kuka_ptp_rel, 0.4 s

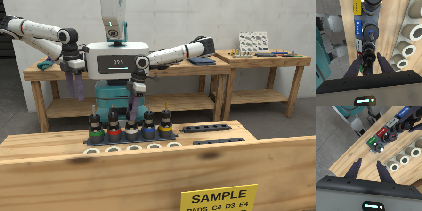R joints 147 45 -120 122 -51 84 112, 333 -188 240, 0 0 -100, 75 66 0, 59. L joints 115 35 -104 127 -76 66 11, 333 51 135, 5 -22 -97, 98 21 0, 59. Torso joints 329. Base. Camera 1347 31 611, -91 14 -39, 14 99 1

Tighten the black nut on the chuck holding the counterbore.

R: PTP_REL {A1 0.03, A2 -0.06, A3 0.04, A4 0.02, A5 0.04, A6 -0.01, A7 0.06}
L: PTP_REL {A1 3.03, A2 -11.19, A3 -1.88, A4 -7.92, A5 6.38, A6 7.64, A7 6.64}
